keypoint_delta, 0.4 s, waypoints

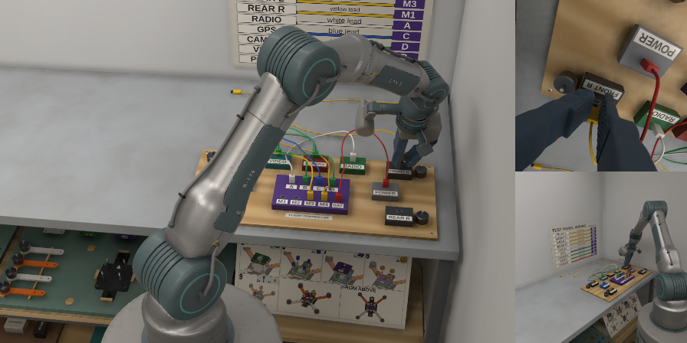R 287 1130 1349, -7 97 24, -100 -7 1, 10. Base. Camera 1964, -2 65 76, 100 3 0

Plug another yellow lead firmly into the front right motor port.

R497506502490499499511501499 B500500500
